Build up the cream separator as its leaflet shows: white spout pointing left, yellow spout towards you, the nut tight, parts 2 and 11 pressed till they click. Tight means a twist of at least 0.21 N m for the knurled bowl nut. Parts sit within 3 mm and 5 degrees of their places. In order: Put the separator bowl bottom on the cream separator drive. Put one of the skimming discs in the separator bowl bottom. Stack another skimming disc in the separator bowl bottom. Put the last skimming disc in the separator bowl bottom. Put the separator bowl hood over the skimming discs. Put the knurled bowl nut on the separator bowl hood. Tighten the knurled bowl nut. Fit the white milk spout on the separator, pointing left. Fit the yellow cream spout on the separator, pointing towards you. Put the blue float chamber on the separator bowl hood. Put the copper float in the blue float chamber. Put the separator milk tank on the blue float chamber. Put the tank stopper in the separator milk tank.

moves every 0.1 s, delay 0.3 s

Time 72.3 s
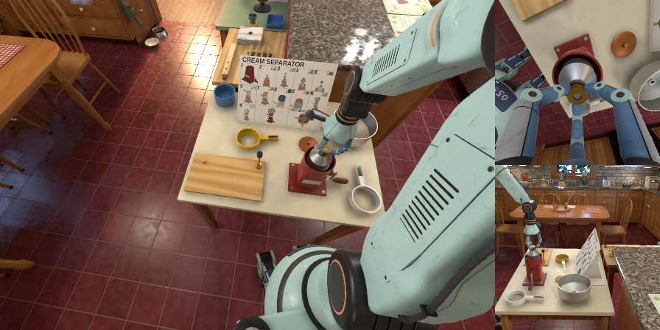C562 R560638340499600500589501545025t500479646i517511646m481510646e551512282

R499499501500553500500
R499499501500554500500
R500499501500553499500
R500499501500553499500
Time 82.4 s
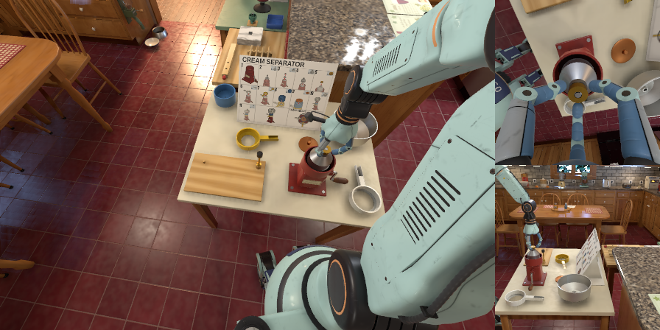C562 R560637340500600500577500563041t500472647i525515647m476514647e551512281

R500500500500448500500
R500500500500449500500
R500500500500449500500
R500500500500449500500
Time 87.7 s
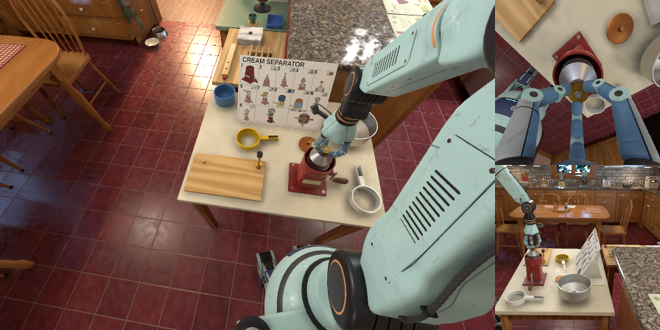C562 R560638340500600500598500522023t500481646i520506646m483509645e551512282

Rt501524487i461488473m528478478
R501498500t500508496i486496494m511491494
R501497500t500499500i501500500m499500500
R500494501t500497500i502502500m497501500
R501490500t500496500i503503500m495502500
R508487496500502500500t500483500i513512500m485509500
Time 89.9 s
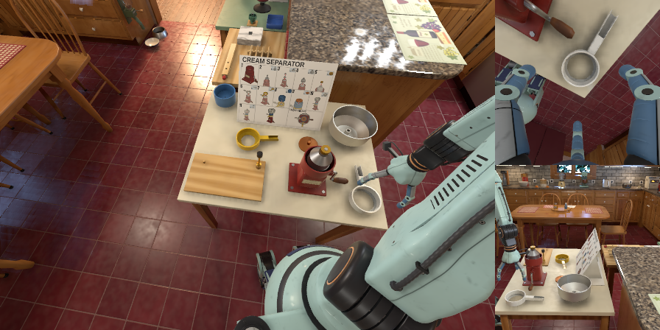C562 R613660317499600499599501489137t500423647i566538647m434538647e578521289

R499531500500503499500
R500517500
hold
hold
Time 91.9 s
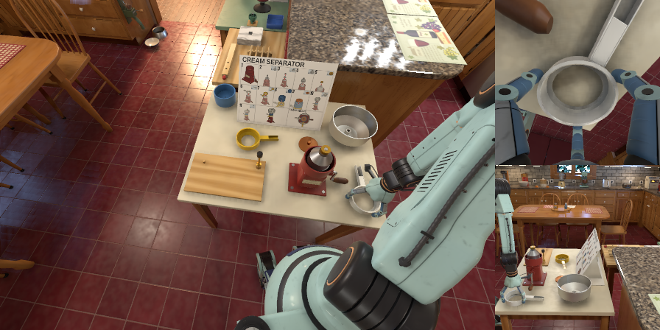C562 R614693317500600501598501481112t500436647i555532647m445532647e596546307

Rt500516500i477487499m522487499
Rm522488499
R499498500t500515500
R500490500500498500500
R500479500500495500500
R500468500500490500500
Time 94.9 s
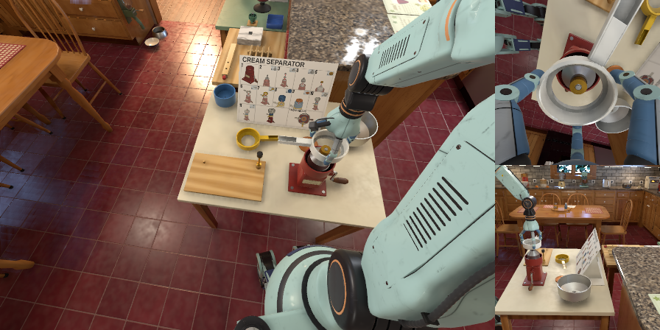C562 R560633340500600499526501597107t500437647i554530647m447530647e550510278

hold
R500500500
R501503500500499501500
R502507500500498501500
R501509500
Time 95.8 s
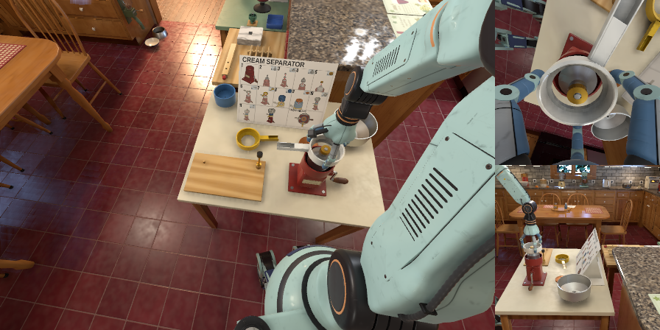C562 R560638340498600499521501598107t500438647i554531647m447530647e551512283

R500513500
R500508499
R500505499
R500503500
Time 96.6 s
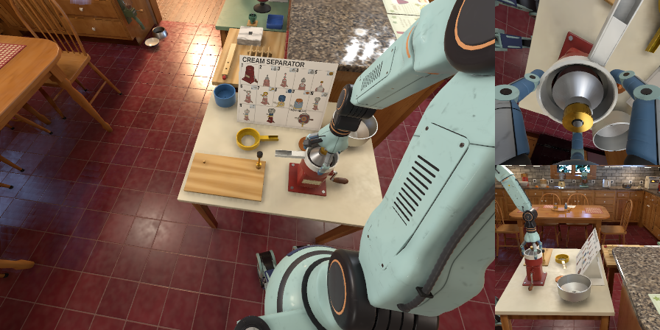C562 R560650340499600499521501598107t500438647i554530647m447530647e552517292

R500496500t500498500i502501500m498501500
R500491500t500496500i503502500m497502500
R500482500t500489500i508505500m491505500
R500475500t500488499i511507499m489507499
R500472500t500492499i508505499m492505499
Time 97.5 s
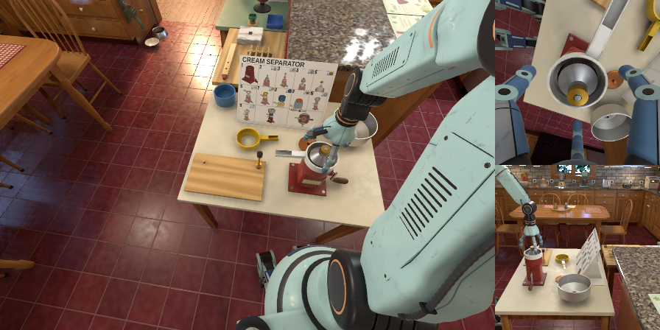C562 R560638340498600500521501598135t500424646i566538647m435538647e551512284

hold
hold
B502503497
B505508492
B508513486
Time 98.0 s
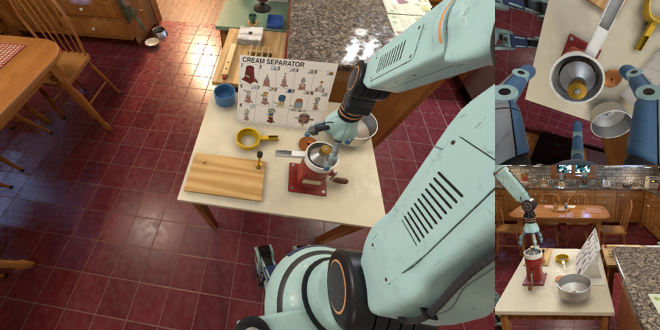C562 R560635340498600499521501598136t500424646i566538646m435538646e551511281

B512518481
B515524475
B518528471
B520531468
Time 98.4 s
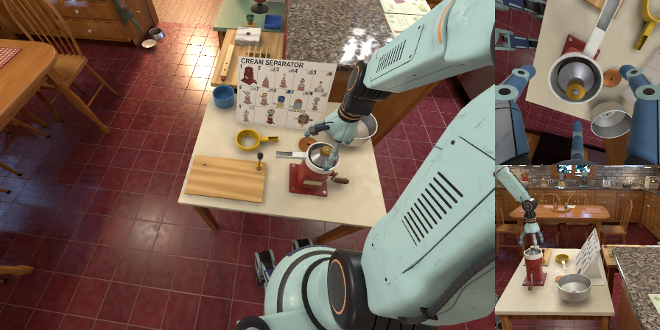C562 R560635340498600499521501598136t500424646i566538646m435538646e550511281

B522532466
B523534464
B523534464
B523534464
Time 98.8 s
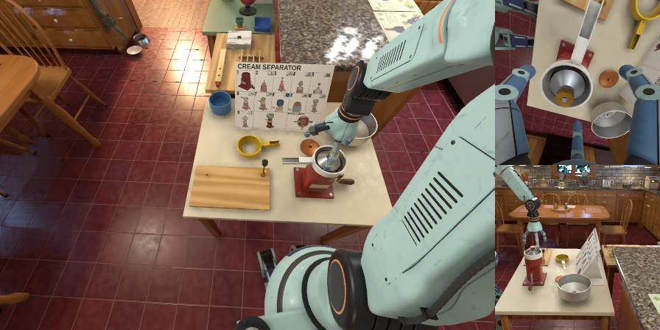C562 R560635340498600499521501598136t500424646i566538646m435538646e551511281

B522533465
B520531467
B519529469
B516525474
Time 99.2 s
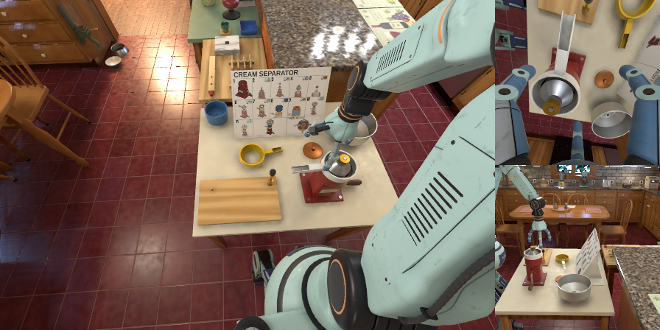C562 R560635340498600499521501598136t500424646i566538646m435538646e551511281

B513520479
B510515484
B507510489
B503505494
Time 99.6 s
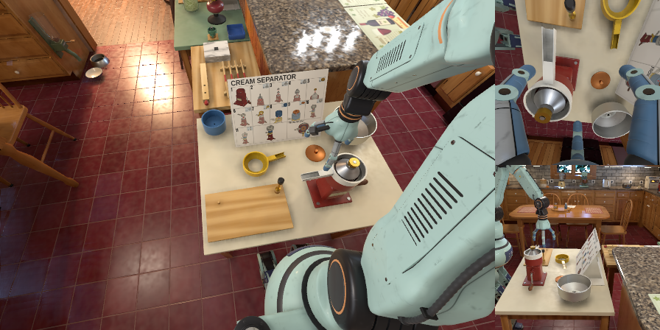C562 R561635340498600499521501598136t500424646i566538646m435538646e551511281

hold
hold
hold
hold
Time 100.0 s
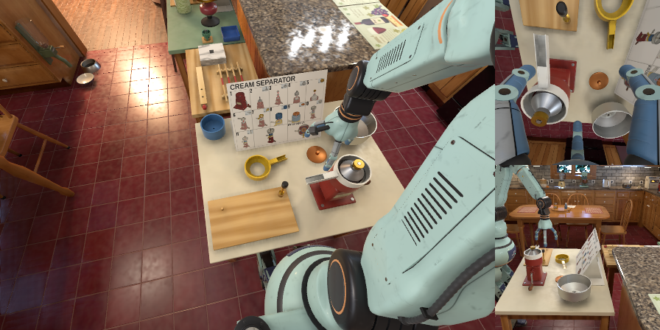C562 R561635340499600499521501598136t500424646i566538646m435538646e551511280

R492501502500502500500m499500500
R484504503500504500500
R476511505500505500500
R469518507500507500500
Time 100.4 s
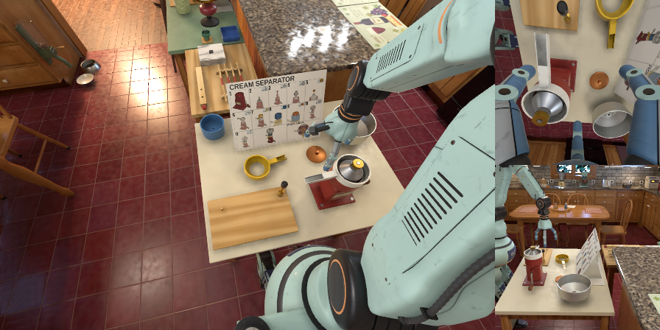C562 R560635340498600499521501598136t500424646i566538646m435538646e551511281

R465524508500508500500
R461529508500509500500
R460531508501510500500
R460531509501510500500
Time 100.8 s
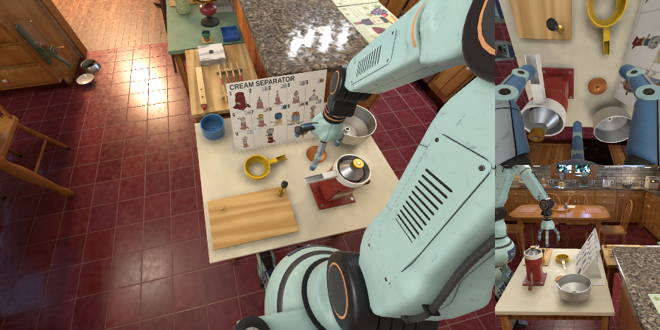C562 R550640342499600499529501596137t500424646i566538646m434538646e548513285

R460531509501510501500
R460532509501510501500
R461533508501510500500
R462534508500509500500
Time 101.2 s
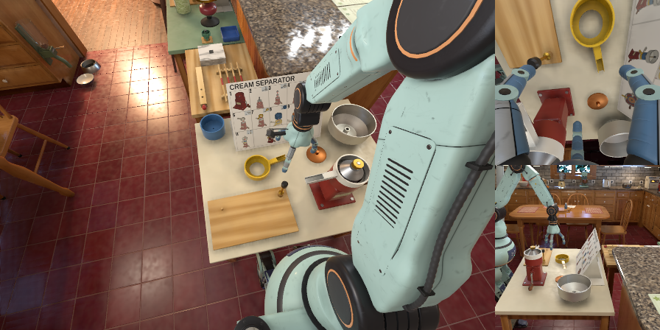C562 R533653346500600499543501591137t500424646i566538646m434538646e541520296

R466534507500509501500
R471533506501509501500
R479530504501507501500
R488525502501505500500
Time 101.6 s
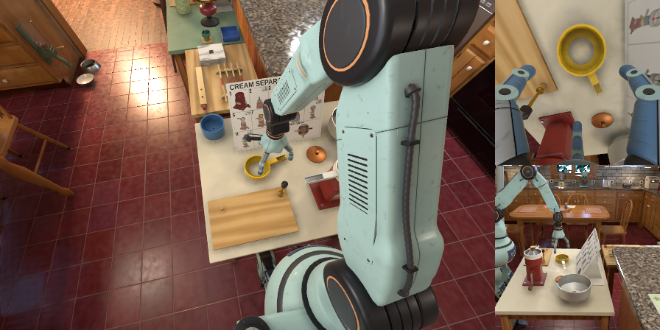C562 R516668349500600499556500583137t500424646i566538646m434538646e531531308

R495515502501503500500
hold
R500500500
hold
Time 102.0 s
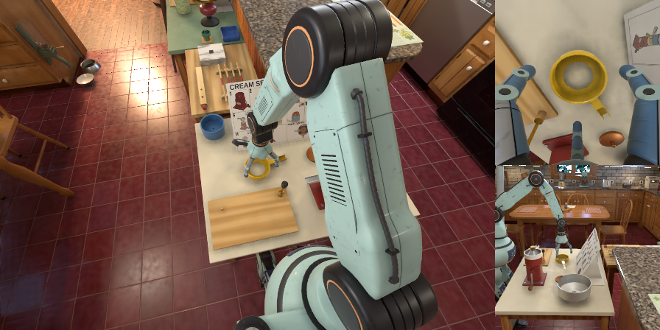C562 R506681351500600500565500576137t500424646i566538646m434538646e523542315

R500502500t500506500i495497500m505497500
R500510500500500501500
R501519501i495497500m505498500
R501521501t500502500i496498500m505498500
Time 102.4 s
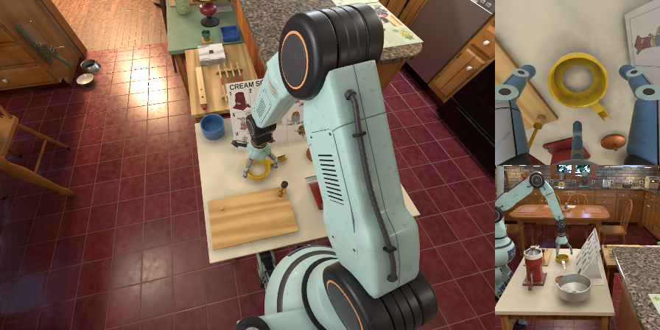C562 R506682351500600500565500576137t500424646i566538646m434538646e523542315

R500518500t500502500i496498500m505497500
R500513499t500502500i495497500m504497500
R500507500t500503500i495497500m505497500
R501503500t500504500i495497500m505497500
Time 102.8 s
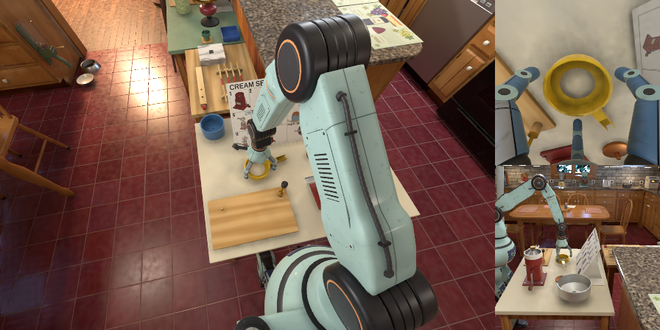C562 R506689352499600500565500576123t500430646i560535647m440535646e522547319

Rt500504500i495497500m501500500
R500500500t500504500i499500500
Rt500504500
Rt500504500
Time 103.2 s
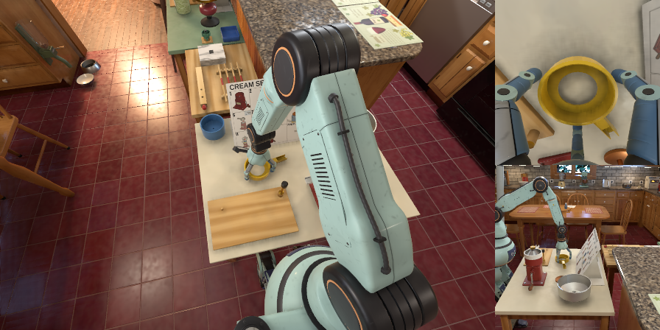C562 R506692352499600500565500576113t500433646i555532646m445532646e521550320

Rt500504501i491495501m509495501
Rt500510501i482489500m517490501
Rt500516501i475485499m524486500
Rt500516500i477487499m523487499
hold
R500499500
R500491500500502500500t500516500
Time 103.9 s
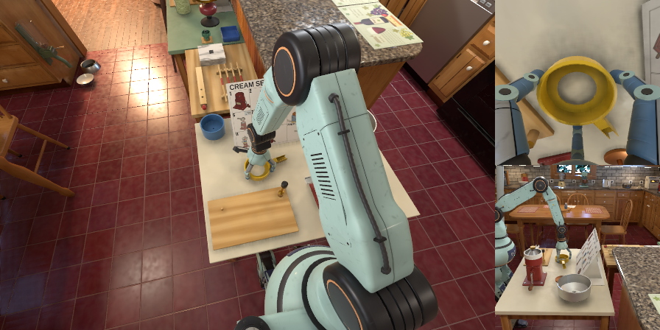C562 R506692352499600500565500576107t500438647i553530647m446531647e521550320

R500480500500505500500
R500468500500510500500
R500460500500514500500
R501455500500517500500
R504454499499518500500
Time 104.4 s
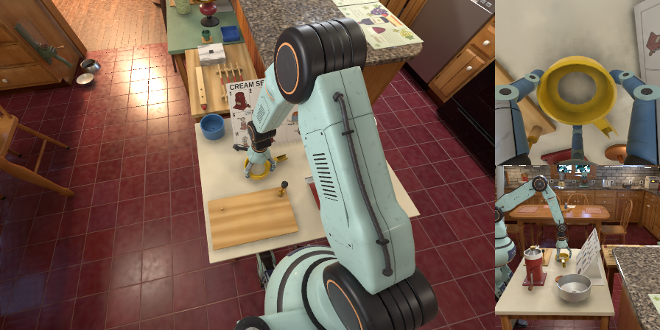C562 R506688352499600500568500573107t500438647i553530647m446531647e522547318

R509454497499518500500
R514453496500518500500
R519456494500518499500
R524459492499518499500
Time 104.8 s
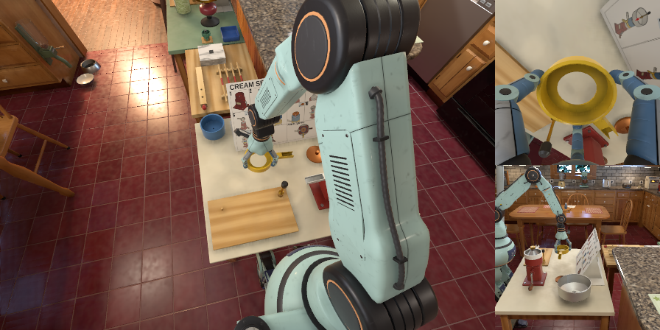C562 R507669351499600500584501555107t500438647i553530647m446531647e526534309

R529464490499518500500
R533467489499518500500
R536471488499518499500
R538475488500518499500
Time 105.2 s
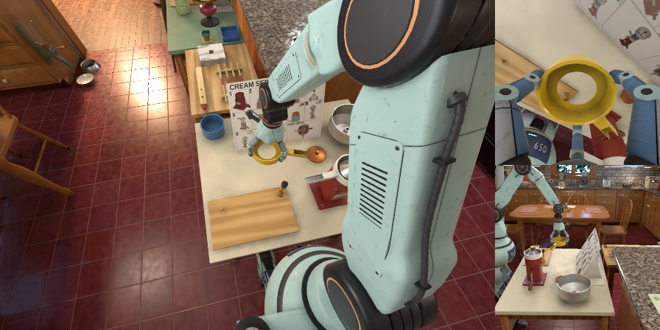C562 R515650349499600501595501530107t500438647i553530647m446531647e534521296

R540477487500518499500
R541478487499518499500
R542477487499518499500
R542477486500518499500
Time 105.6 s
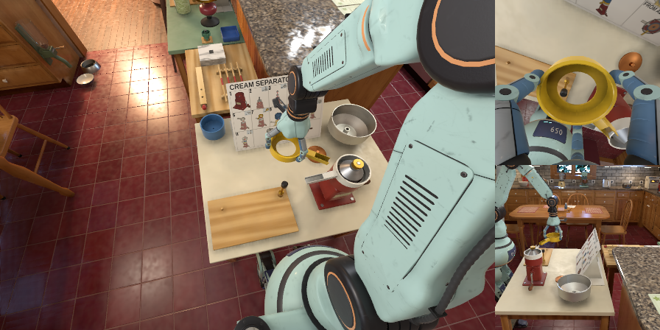C562 R531637344499600501600501502107t500438647i553530647m446531647e542513283

R541478486500518499500
R541478487499518499500
R541480487499518499500
R542483487500518499500
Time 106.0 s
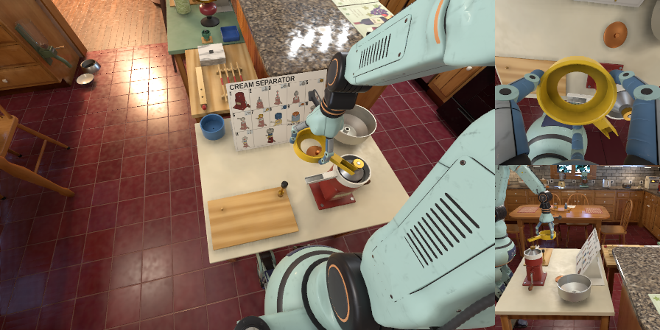C562 R549627338499600501597501474107t500438647i553530647m446531647e547508272

R544491486500518499500
R543502486499518499500
R534519489499517499500
R525532492499517499500
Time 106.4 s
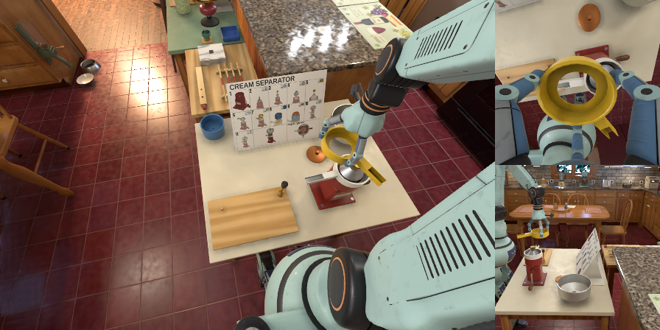C562 R565619333499600501587502451107t500438647i553530647m446531647e549506263

R514535496499515499500
R505529499500511499500
R501517499500506499500
hold
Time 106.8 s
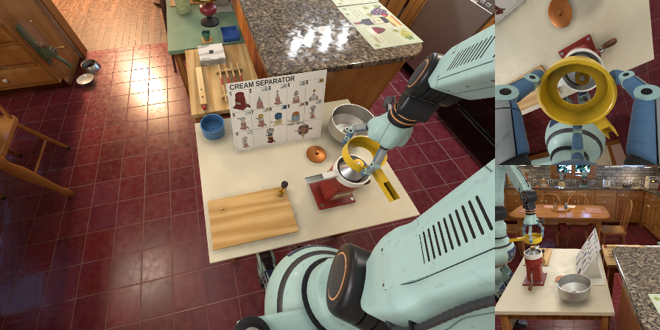C562 R582626327499600501569501427107t500438647i553530647m446531647e552507268

hold
hold
R501503501501499500500
R502507502
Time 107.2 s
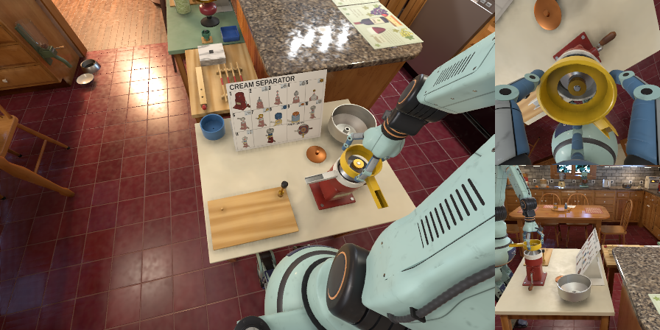C562 R584634327500600501560501420107t500438647i553530647m446531647e555509273

R501511501501499500500
R500513500
R500513500
R500512500i478486499
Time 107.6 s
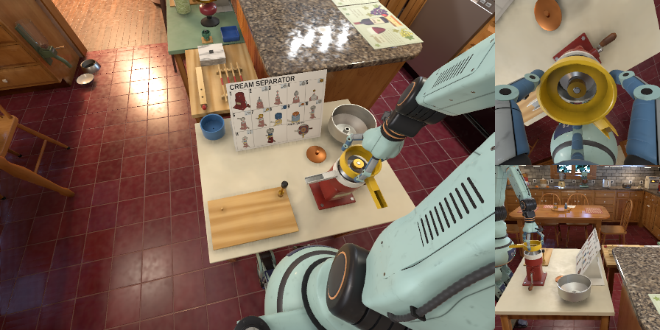C562 R584635327500600502561501421107t500438647i553530647m446531647e556509275

R500509500
R500505500
R500502500
hold
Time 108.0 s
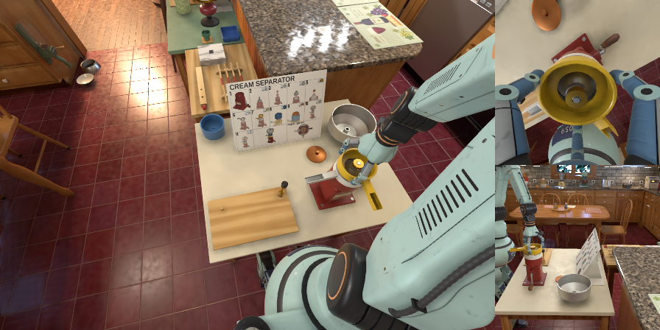C562 R584641327500600502562502421107t500438647i553530647m446531647e558511279

hold
R500500500500500501500t500512500i483490500m516491500
R500499500t500504500i494497500m506497500
R500496500t500499500i501501500m499500500
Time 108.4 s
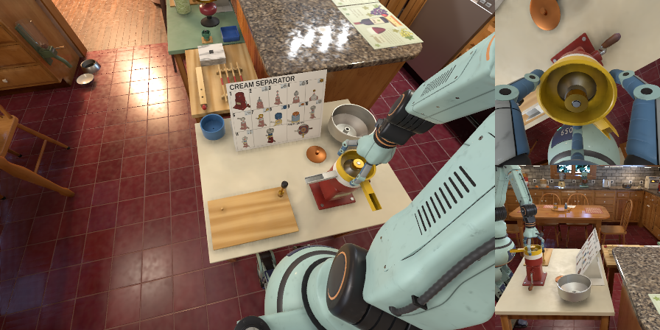C562 R584643327500600502561501421107t500437647i553529647m447531647e558511280

R499491500t500497500i503502500m497502500
R496482502501499500500t500495500i504502500m496502500
R492474505501498500500t500486500i513508500m487507500
R481472512501498500500t500489500i513509500m490506500
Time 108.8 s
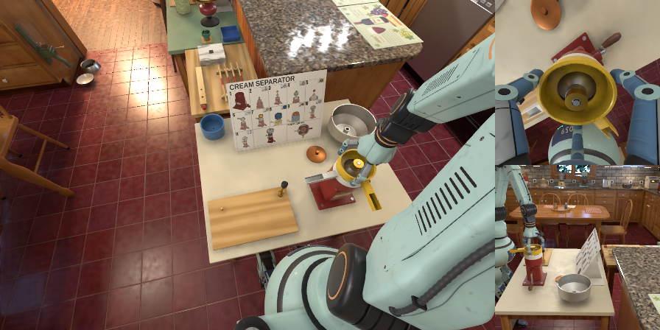C562 R584642327499600502561502421111t500436647i555530646m445532647e558511280

R470473519501497501500i507505500
R461478524501497501500i500501500
R456484527501497501500t500501500
R455489528501497501500
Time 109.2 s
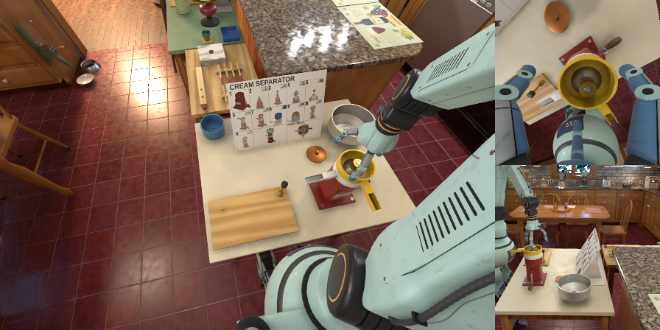C562 R578631331499600503564503423138t500423647i568539647m434538647e554508273

R454491528501497502500
R453492528502497502500
R453494528502497502500
R453494529502497502500
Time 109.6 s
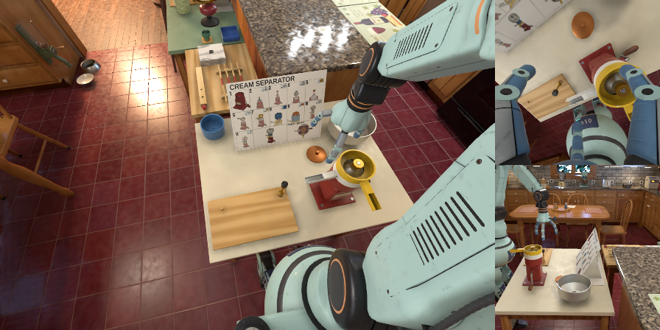C562 R559624342499600504567504426137t500424647i566538647m434538647e549508271

R453493529502496501500
R453493529502496501500
R453494529502497502500
R454494528502497502500
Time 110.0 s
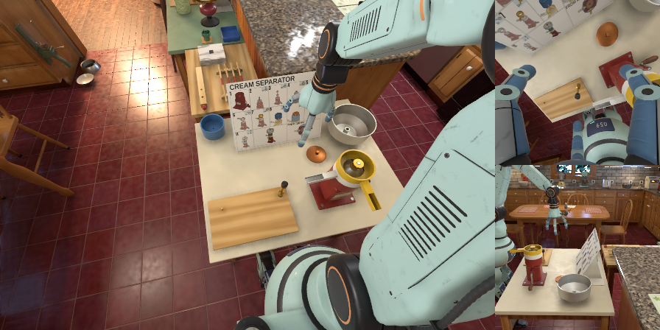C562 R540621353497600506570507429137t500424647i566538647m434538647e546510277

R453493528502497501500
R454493528502497501500
R453493529502497502500
R454493529502496502500
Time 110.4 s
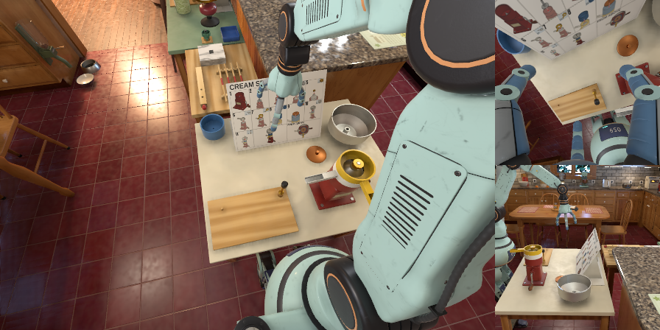C562 R517617367496600509574509434137t500424647i566538647m434538647e540514286

R453493528502496501500
R454494527502497501500
R453494528502497501500
R455494528502497501500
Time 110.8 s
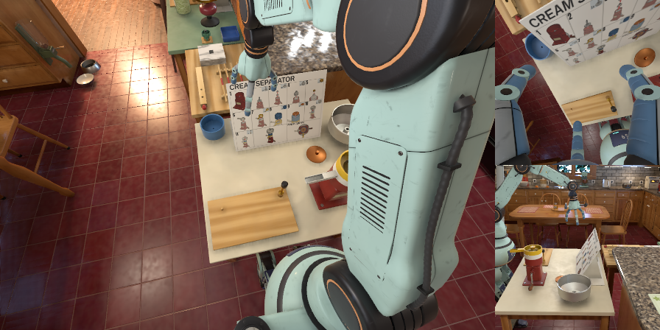C562 R499614378494599510577511437137t500424647i566538647m434538647e532521296

R454496529502497501500
R455504528502497501500
R456514527502497501500
R463527523502497501500
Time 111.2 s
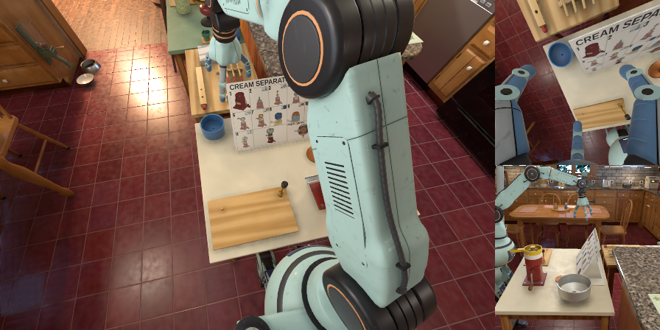C562 R475610391493599512580513441137t500424647i566538647m434538647e521533306

R472539518503497501500
R482549512503496501500
R491552506502496501500
R497554502502497501500
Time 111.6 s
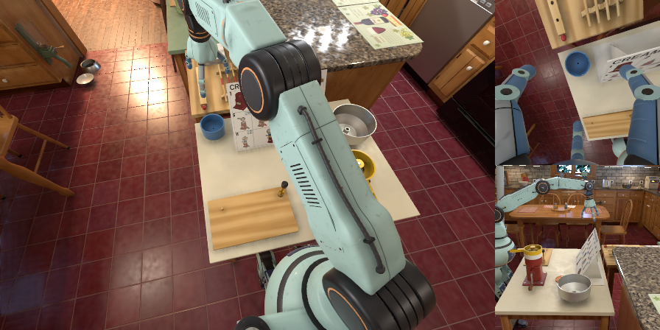C562 R458619401492599514583515446137t500424647i566538647m434538647e508555317

R500555500502497501500
R501555500502497501500
R501554500502497501500
R501554499502497500500
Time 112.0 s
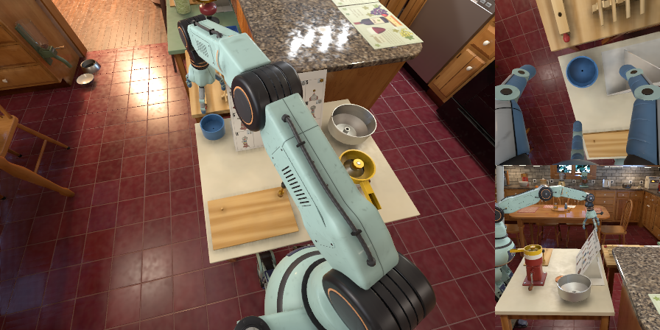C562 R453642404490598516585517451137t500424647i566539647m434538647e505566321

R500549499502497500500
R500540500502498501500
R501532500502498501500
R500517500
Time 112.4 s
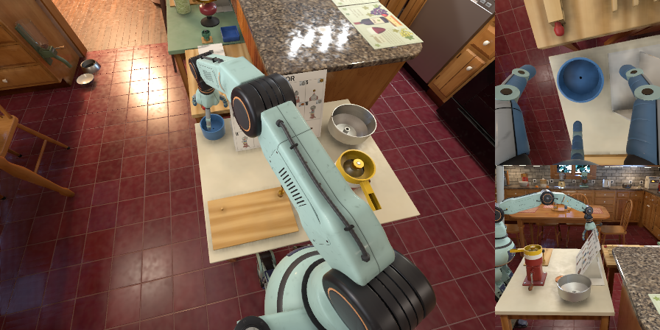C562 R454666404489598518587518455137t500424647i566539647m434538647e504574323

R500505500
hold
hold
R499509500t500504500i496498500m504497500
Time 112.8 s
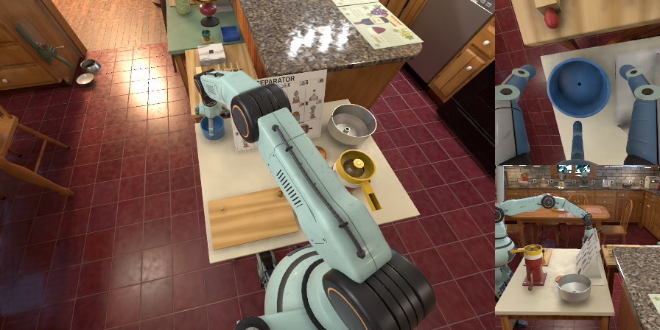C562 R453677404488597520588520457137t500424647i566539647m434538647e503581324

R499518500
R499520500499500499500t500504500i496498500m504498500
R499515500t500503500i497498500m504498500
R499511499i497498500m504498500
R500507499t500502500i497498500m504498500
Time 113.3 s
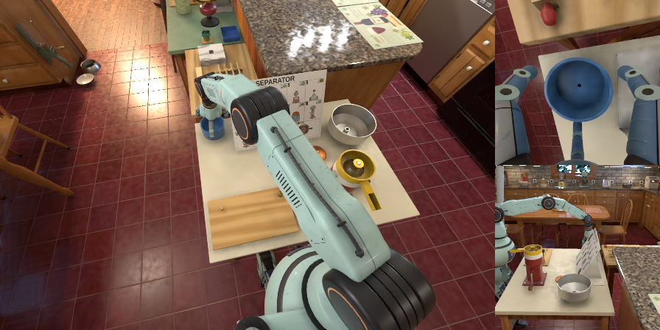C562 R453681404488597519588520457130t500427647i563537647m437536647e503584325

R500504500t500503500i497498500m504498500
Rt500503500i497498500m504498500
Rt500503500i496498500m504498500
Rt500503500i496498500m504497500
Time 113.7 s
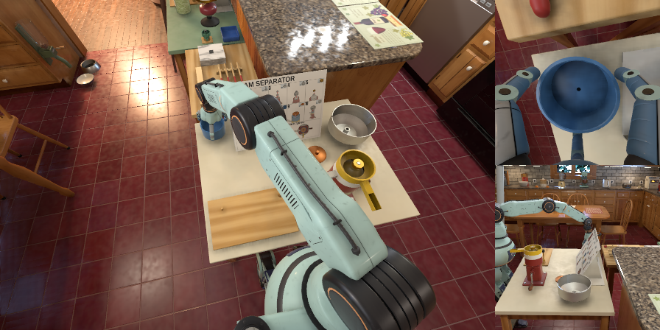C562 R453686404489598519588518457122t500430647i560535647m442534647e502589325

Rt500503500i496498500m499500500
Rt500499500i501500500m499500500
Rt500505501i492495501m510494501
Rt500513501i482489500m521488500
Rt500520500i474485499m528484498
hold
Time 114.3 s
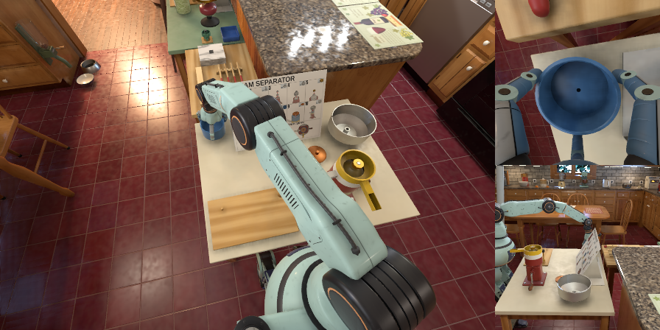C562 R453686404489598519588519457113t500434647i555532647m444532647e502589325

R500498500
R500490500
R500478501
R500465500
R500456499
R500449500
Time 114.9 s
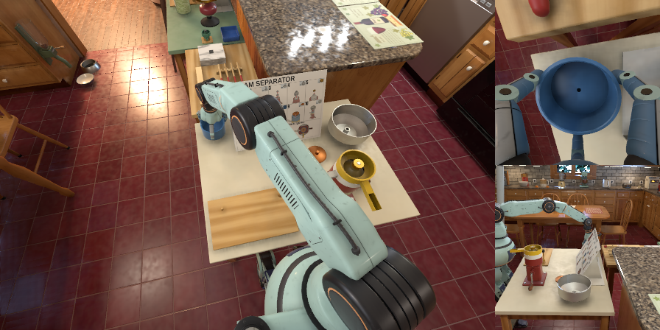C562 R453685404489598519588518457109t500438647i554531647m446532647e502588325

R500446500
R500444500
R500442500i474486498
R501443500500500500500
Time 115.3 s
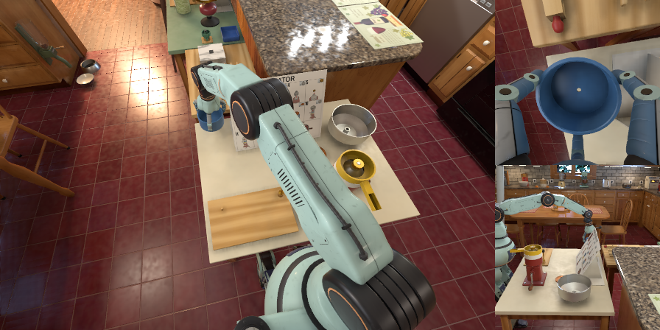C562 R453667404488597519588519457109t500438647i554532647m446532647e503575323

R503444499
R509446495
R516448490
R526457484
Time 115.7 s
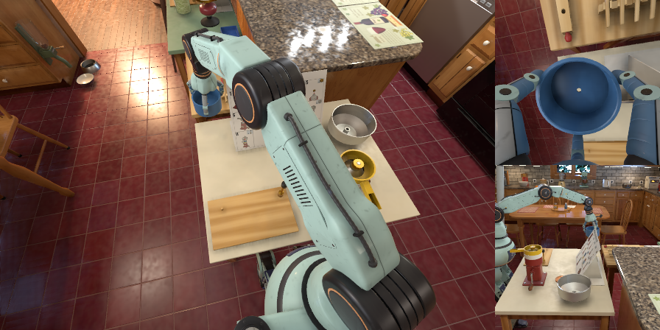C562 R453642404488597519588519457109t500438647i554532647m446532647e506563320

R535466479
R542476475
R545487473
R546494472
